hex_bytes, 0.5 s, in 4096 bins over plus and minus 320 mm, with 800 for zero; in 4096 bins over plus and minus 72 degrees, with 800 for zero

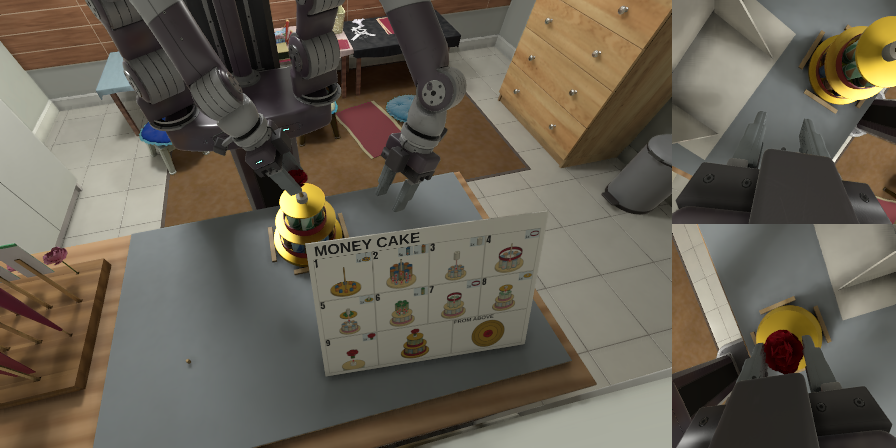R -103 494 483, 44 90 1, 2 1 -100, 45. L 98 508 440, -28 94 -20, -58 0 82, 44. Base. Camera 725, -2 81 59, 100 3 0

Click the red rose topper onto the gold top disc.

811808848800800800856800800800800800800883800800800
